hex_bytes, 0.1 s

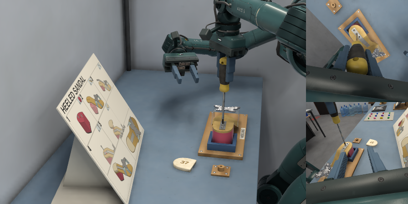R 102 513 1398, 20 27 -94, -97 -5 -22, 46. L 197 449 1251, -1 100 0, -42 0 91, 33. Base. Camera 683, -1 39 92, 100 2 0

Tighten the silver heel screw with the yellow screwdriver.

8008008008008008009608087FE8027F97F9525FFD800800800
